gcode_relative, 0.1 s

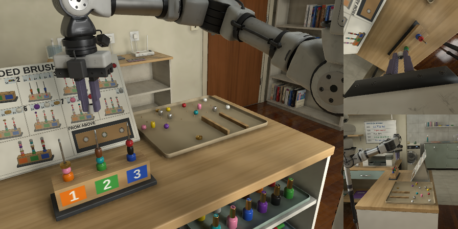R 577 402 210, 2 -1 -100, -58 -82 0, 15. Base. Camera -18 516 426, 81 -44 -39, -49 -87 -3

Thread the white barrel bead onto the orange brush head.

G91 G1 X-9.3 Y18.4 Z0.2 A0.0 B0.0 C0.0 S9.8
